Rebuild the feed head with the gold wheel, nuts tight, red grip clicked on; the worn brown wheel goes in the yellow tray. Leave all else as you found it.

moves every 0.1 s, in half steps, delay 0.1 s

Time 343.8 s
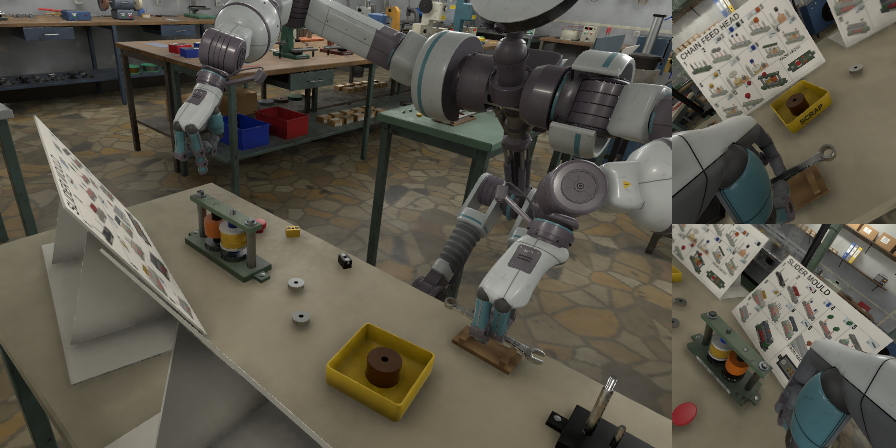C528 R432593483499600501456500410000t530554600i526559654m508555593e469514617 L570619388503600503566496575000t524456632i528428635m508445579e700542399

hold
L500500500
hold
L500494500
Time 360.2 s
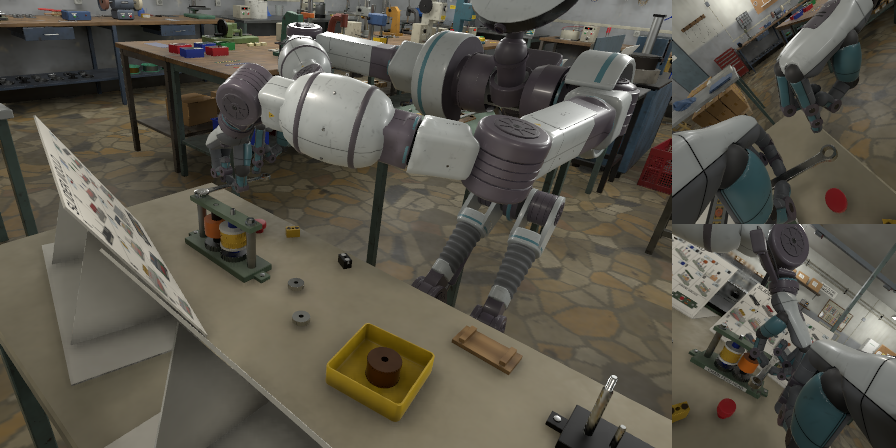C528 R460597499472592473434461436000t530554600i526560654m508555593e477545646 L451602473503600498565497424000t525456633i528428634m508444578e571558424

R499502504
hold
hold
hold
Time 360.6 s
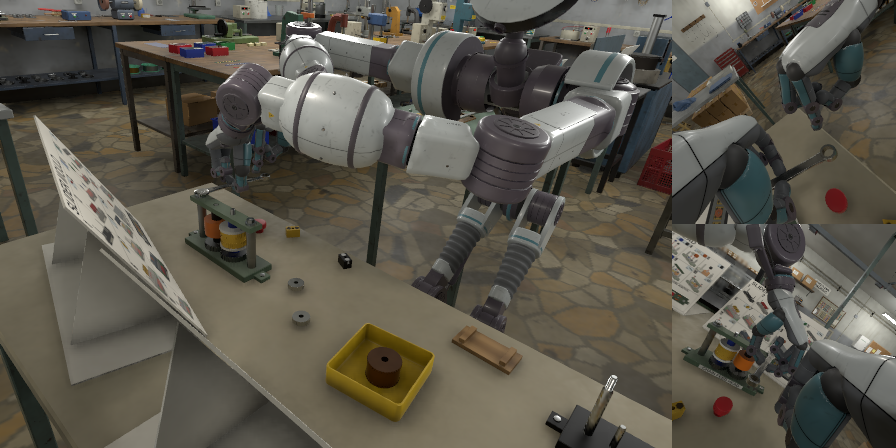C528 R460597500471592474433461437000t530554600i526559653m508555593e477545646 L451602473502600498565497424000t525456633i528428634m508444578e571558424

L500500502
L503498505
L506498509
L509496512
L509494514
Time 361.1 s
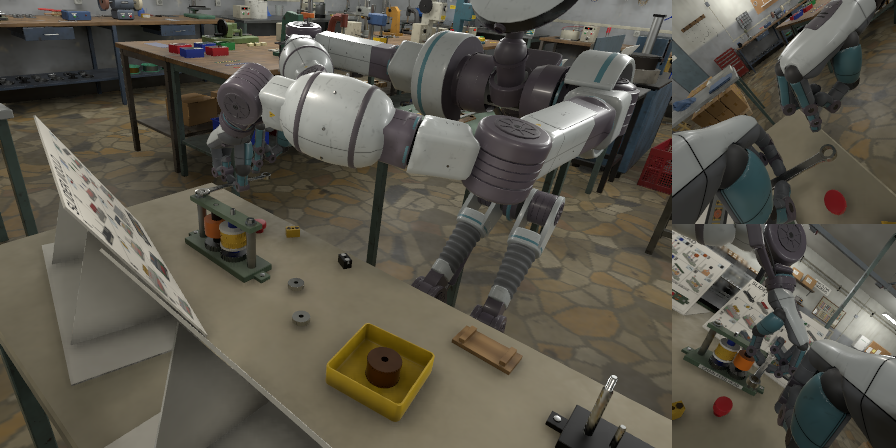C528 R460597500471592474433461437000t530554600i526559653m508555593e476545646 L452601474503600498565497424000t525456633i528428635m508444578e572558424

L509490514
L509488512
L509488510502498500500
R493500504498496502500 L502492508510494500500
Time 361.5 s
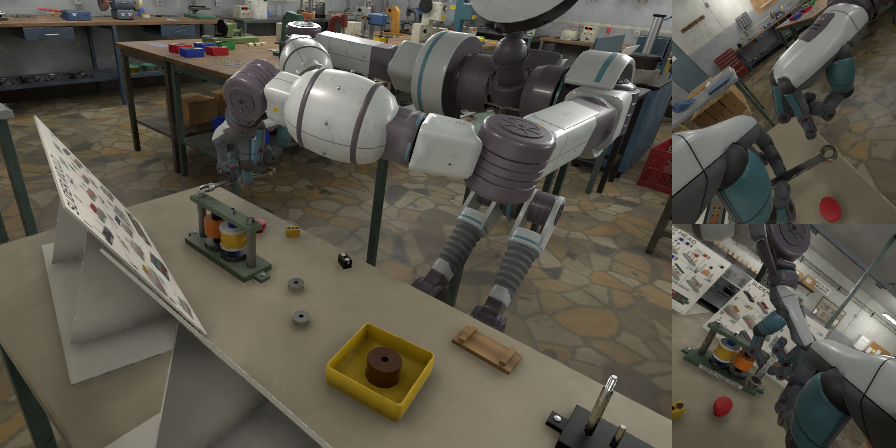C528 R460597500471592474433461437000t530554600i526559653m508555593e476545646 L454600477502600498565497424000t525456633i528428635m508444578e572557423

R485498507497490505500 L495496507516490500500e507514494
R474498514495482505500 L490500510512482499500i501507497
R465498518493476506500 L487498515506476499500
R462498521493472504500 L484496518502474500500
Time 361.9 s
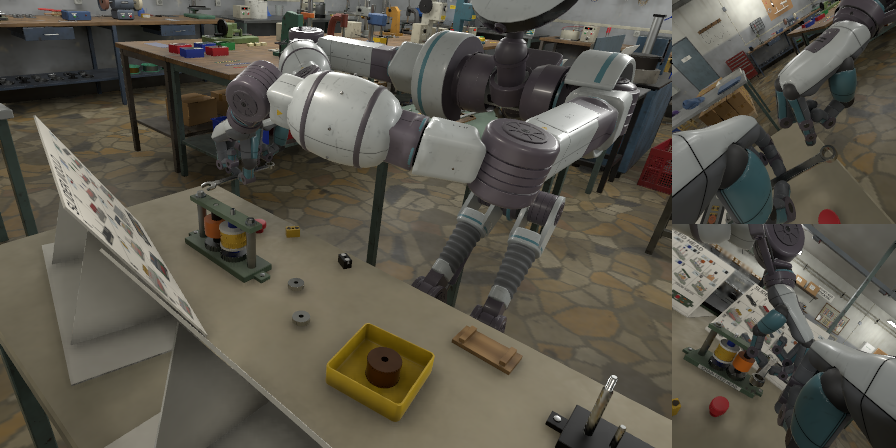C528 R456597501470591470440458432000t530554600i526559653m508555593e482554654 L453599479503600507573503432000t525456633i528428635m508444578e574558422

R457496520495472503500 L481494515500472502500
R456496516496472501500 L482496510498470502500e500472498
R456500512498470498500 L481498508498470500500e500470500
R455500508500470498500 L479500509500472500500e495474505
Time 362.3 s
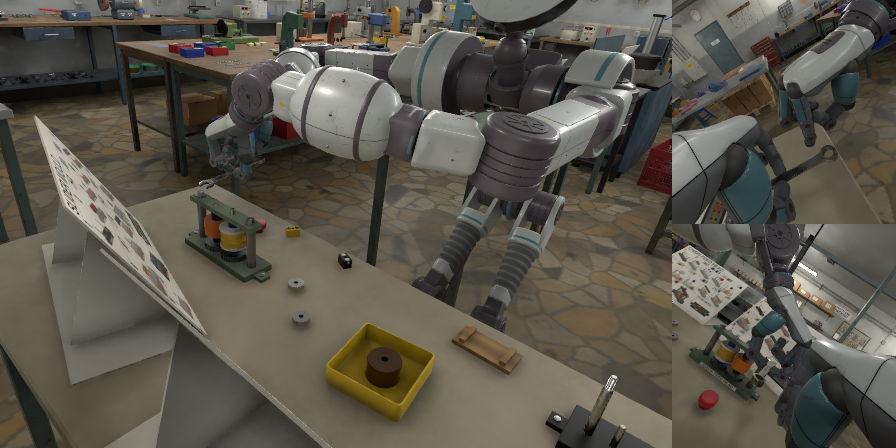C528 R448596505475589463454455423000t530554600i526559653m508555593e488561660 L449598482501600507584503446000t524456633i528428635m508444578e573555422

R452498507500470500500 L478500511500472502500
R454498504498472500500 L479500509500472502500
R456500504498474500500 L481500508500474502500
R459500501500474500500 L479498507498474500500
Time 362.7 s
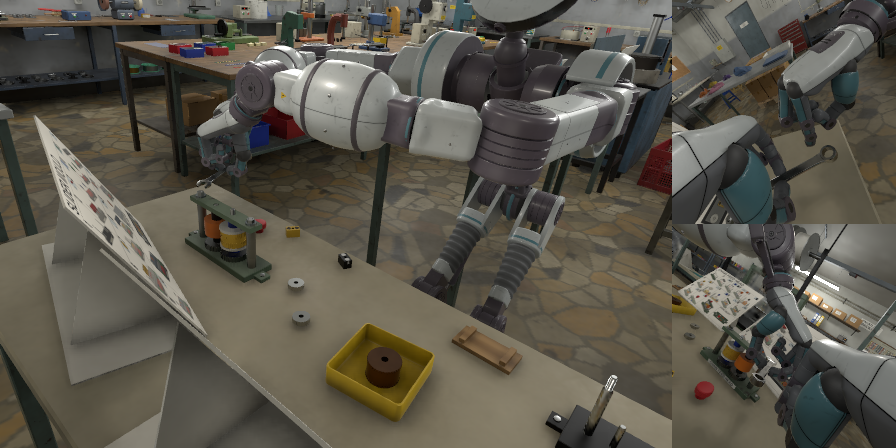C528 R438596506485589458473455415000t530554600i526559653m508555593e487560660 L444598484500600508595503468000t524456633i528428635m508444578e571549424

R458500497500474500500 L479498505498474500500
R458500495500472498500 L478500503500472502500e489476513
R455502494500472498500 L478500501500472502500e487474515
R455498490500472500500 L478500501498472500500
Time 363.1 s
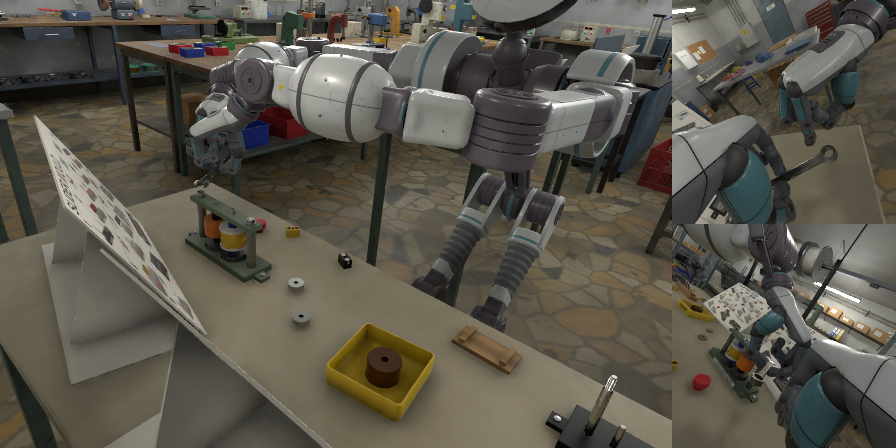C528 R430596506492590456488455411000t530554600i526559653m508555593e483555655 L440598485498600508599503485000t524456633i528428635m508444578e569546426

R456500487500470500500 L478502501498472500500
R458504487500470500500e462462441 L477502499498472500500
R460504485500472500500 L477504499498472500500
R466504485500478500500 L481506498500476500500
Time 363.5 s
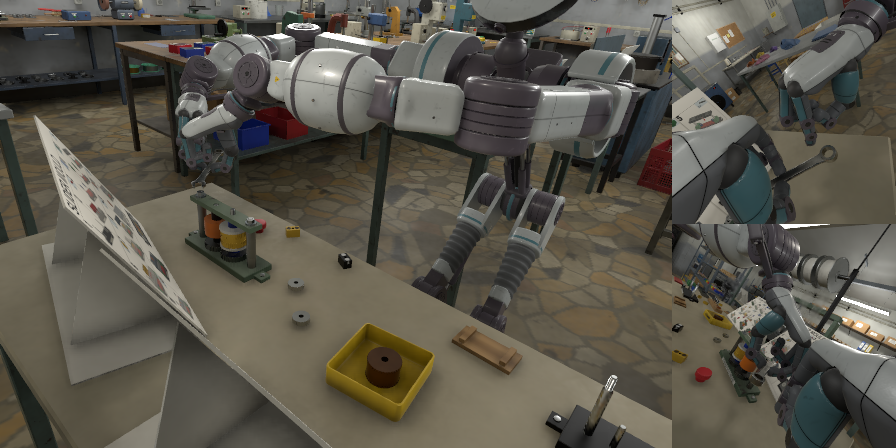C528 R420597503503589455510455411000t530554600i526559653m508555593e474544641 L434598485497600507600502508000t524456633i528428635m508444578e564542432

R476502485500484500500 L485500497500482502500
R488502491500490500500 L493500497498490502500e492506508
R495500497
hold
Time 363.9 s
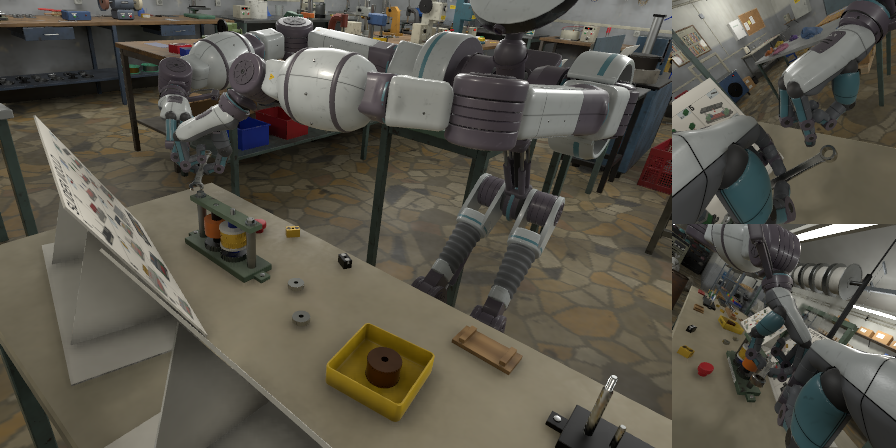C528 R416597500509589456520455413000t530554600i526559653m508555593e470541634 L432599484496600506598503519000t524456633i528428635m508444578e563542434

hold
L500500500500500498500
L500504500496494493500
L502506498491490490500
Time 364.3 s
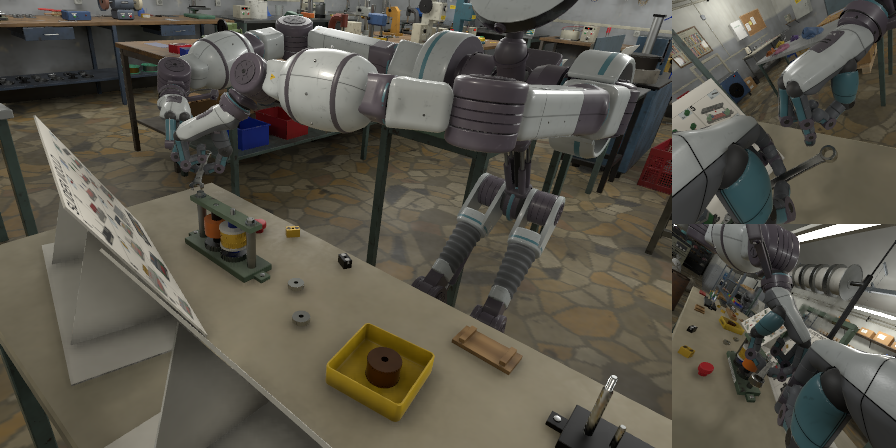C528 R416597500508589456520455413000t530554600i526559653m508555593e470541634 L432599484496600506598503519000t524456633i528428635m508444578e563542434

L503506495492492492500
L504504489
L505502487
L506500488
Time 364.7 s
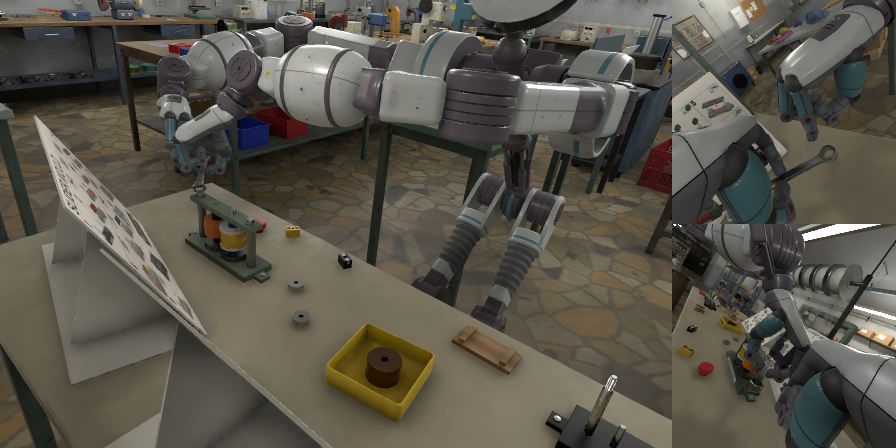C528 R416597500508589456519455413000t530554600i526559653m508555593e470541634 L433600483501600501597499524000t524456633i528428635m508444578e561541436

L505500493
L501500496
hold
hold
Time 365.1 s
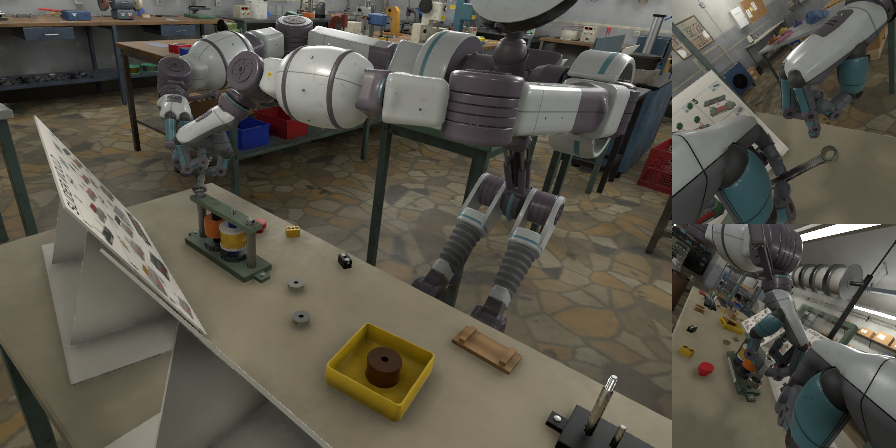C528 R416597501508589456519455413000t530554600i526559653m508555593e470541634 L433600482501600501597499524000t525456633i528428635m508444578e562541436

L498498500
L497494507
L494490512500498498500
L493490514499496496500
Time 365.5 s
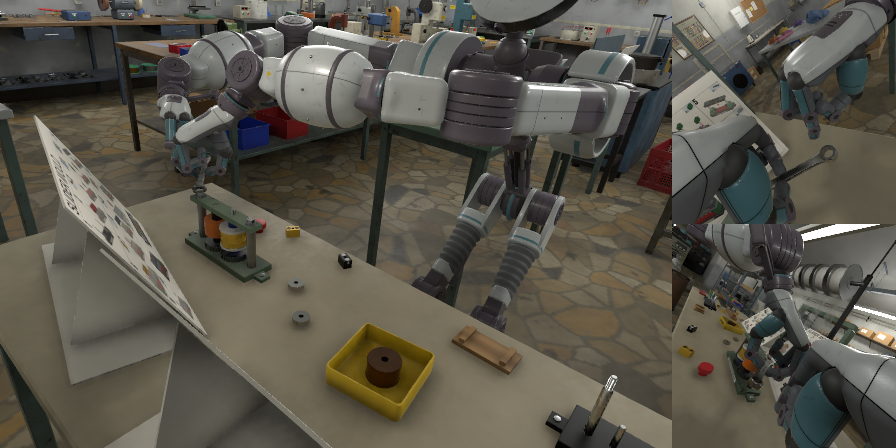C528 R416597500508589456519455413000t530554600i526559653m508555593e470541634 L433600482501600501597499524000t524456633i528428635m508444578e561541436

L494494512
hold
hold
hold
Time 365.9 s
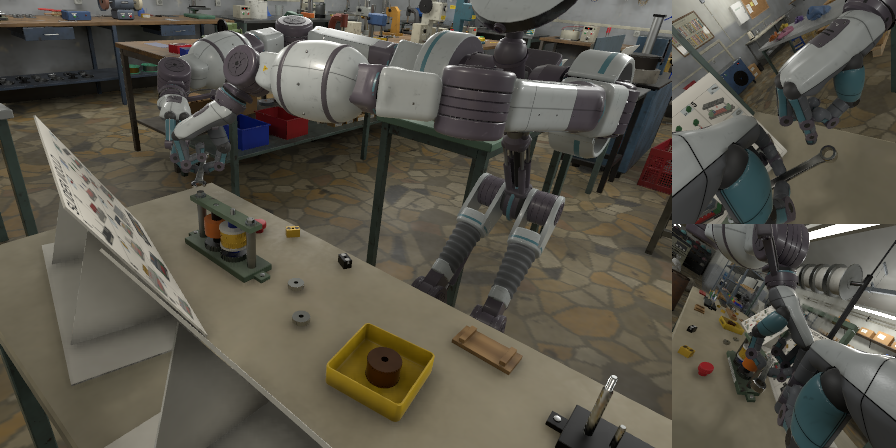C528 R416597500508589456519455413000t530554600i526559653m508555593e470541634 L432599485503600501597497526000t524456633i528428635m508444578e559540439

L501502494504500501500
L502504491507502503500
L506506488
L506504488
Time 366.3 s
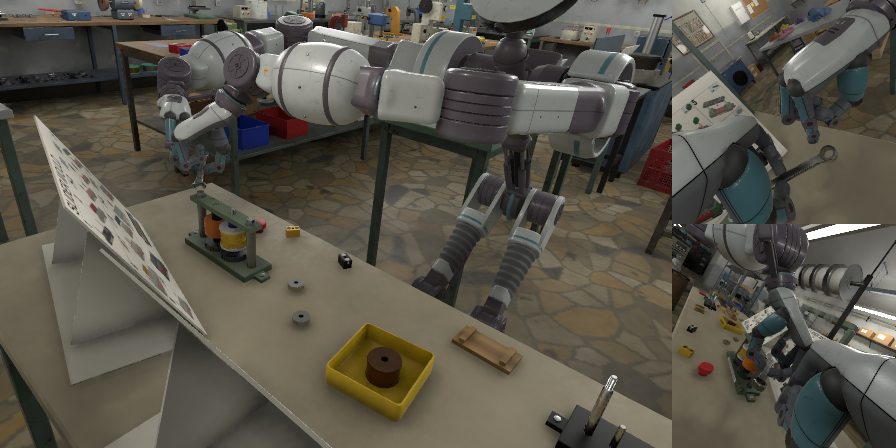C528 R416597500508589456519455413000t530554600i526559653m508555593e470541634 L432599484502600503597497525000t524456633i528428635m508444578e560541437

L504502489502500500500
L505500493
L503500495
hold
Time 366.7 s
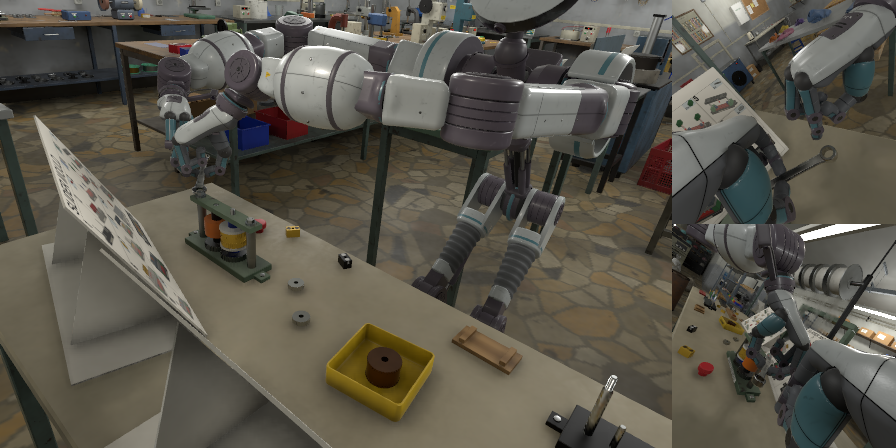C528 R416597500508589456519455413000t530554600i526559653m508555593e470541634 L433600481502600505597497525000t524456633i528428635m508444578e562542435

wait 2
L500500500
L502500498
L503500495
L503500495500502500500
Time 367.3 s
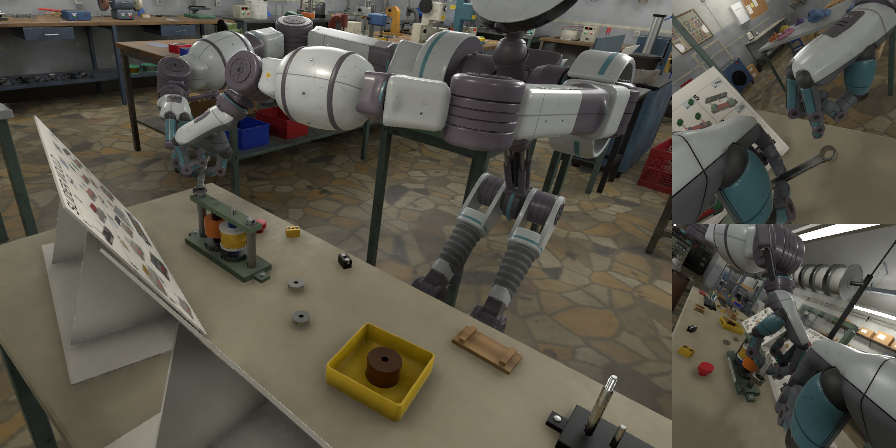C528 R416597500508589456519455413000t530554600i526559653m508555593e470541634 L434600481502600505597497525000t524456633i528428635m508444578e562542435

hold
L500500498
hold
hold
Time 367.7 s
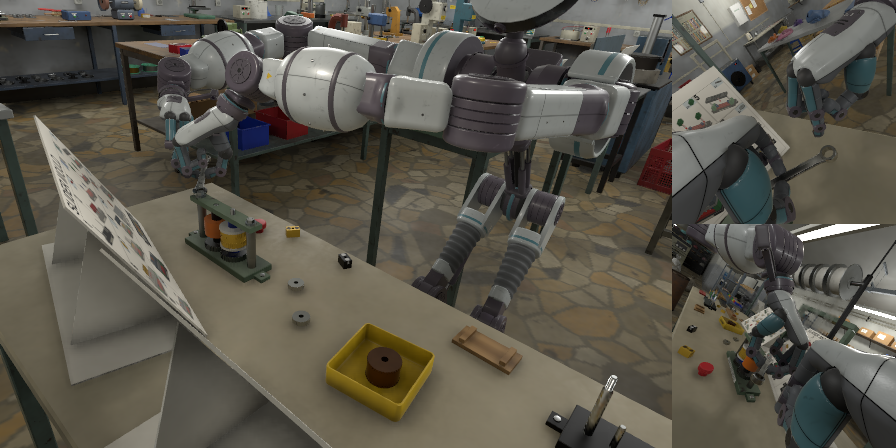C528 R416597500508589456519455413000t530554600i526559653m508555593e470541634 L434600480502600505597497524000t524456633i528428635m508444578e562542434

L502504500
L502506498e500494500
L502508498e500494500
Lt503491496
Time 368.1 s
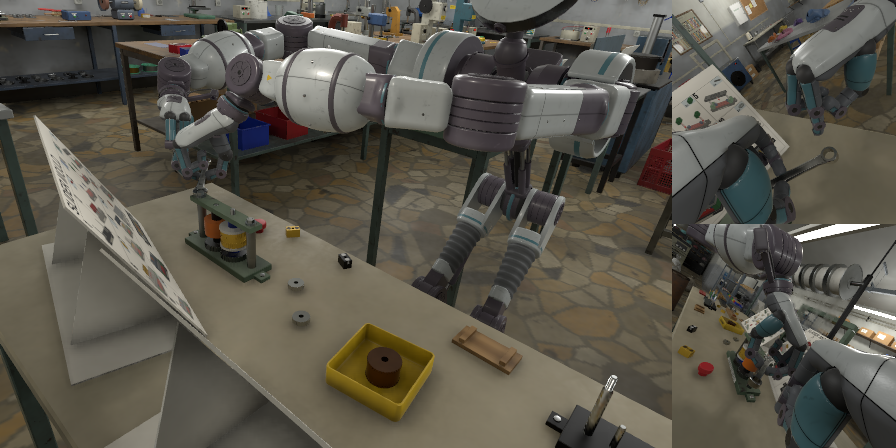C528 R416597500508589456519455413000t530554600i526559653m508555593e470541634 L434601480502600505597497524000t524456633i528428635m508444578e563542434

L502504500
L500500498
L502500498
L501498496
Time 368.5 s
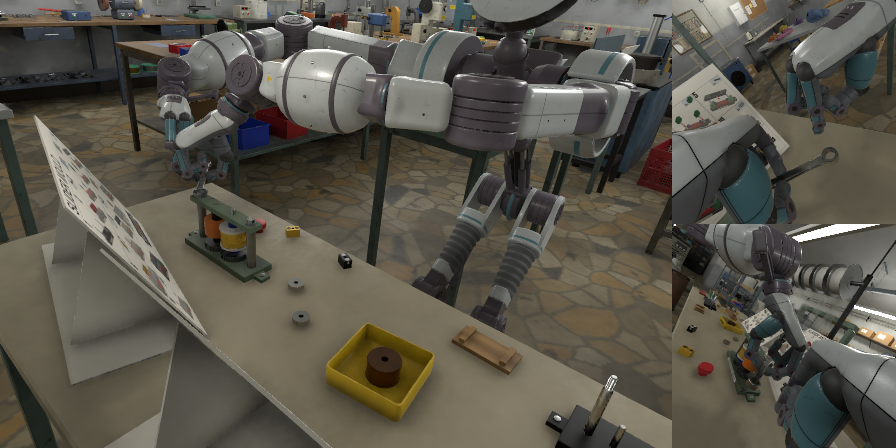C528 R416597500508589456519455413000t530554600i526559653m508555593e470541634 L434602480502600505597497524000t525456633i528428635m508444578e563542434

L501498496
L501498496
L502498498
hold
